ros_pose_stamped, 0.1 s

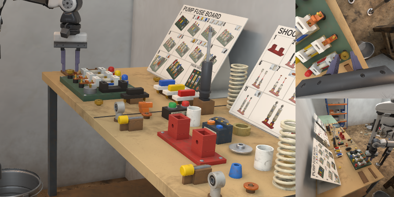R 598 -41 826, 0 -1 -100, -63 77 0, 33. Base. Camera -728 -1085 1208, 84 46 -28, 50 -87 6
pose: {position: {x: 0.5983, y: -0.0413, z: 0.8259}, orientation: {x: 0.336, y: -0.942, z: 0.002, w: 0.003}}
gripper: {position: 0.0334}
base: {forward: 0.0000, left: 0.0000, turn_left: 0.000}

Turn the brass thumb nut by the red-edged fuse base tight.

pose: {position: {x: 0.5985, y: -0.0414, z: 0.8258}, orientation: {x: 0.554, y: -0.833, z: -0.001, w: 0.002}}
gripper: {position: 0.0004}
